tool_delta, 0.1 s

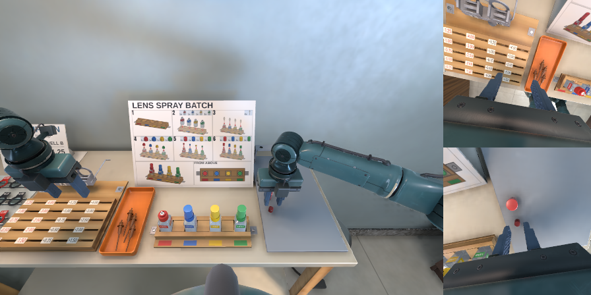R 155 505 349, 0 100 -1, 100 0 1, 27. L -377 399 302, -1 99 11, 100 1 2, 60. Base. Head 0 40. Camera 1363, 0 64 76, 100 0 0

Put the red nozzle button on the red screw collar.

R499500520 L500500500 B500500500 E499500
